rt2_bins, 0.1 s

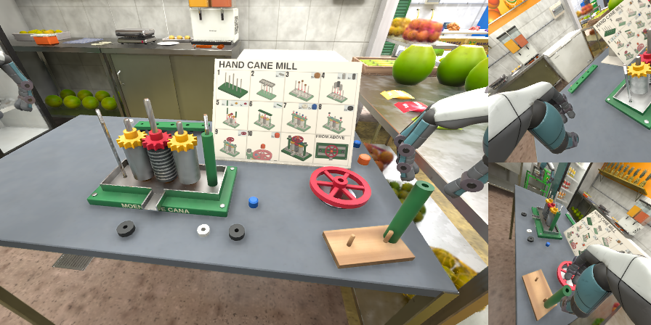R 577 -251 179, 0 0 -100, 67 74 0, 37, tips 21 29 153, 34 86 155, 9 87 154. L 672 602 214, 1 0 -100, -97 26 0, 31, tips 22 -32 153, 34 -83 154, 9 -83 154. Base. Head 7 36. Camera 278 12 397, 80 11 -59, 13 -99 0

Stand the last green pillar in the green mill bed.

0 129 128 122 128 128 128 186 128 123 129 128 129 129 128 129 129 128 128 128 128 128 128 190 128 128 128 128 128 128 128 128 128 128 128 128 128 128
